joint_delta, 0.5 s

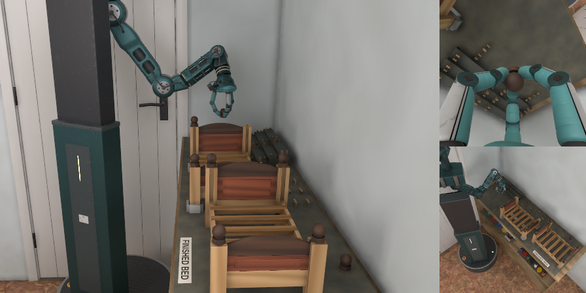R joints 58 27 99 -41 -110 -124, 254 -405 205, 1 1 -100, 70 71 1, 17, tips 0 -15 151, 16 9 151, -14 8 151. Torso joints 811. Base. Camera -1280 -1055 580, 88 38 -30, 40 -91 2

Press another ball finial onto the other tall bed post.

R647657251495532606485t500519490i475485484m522487485 B500500500
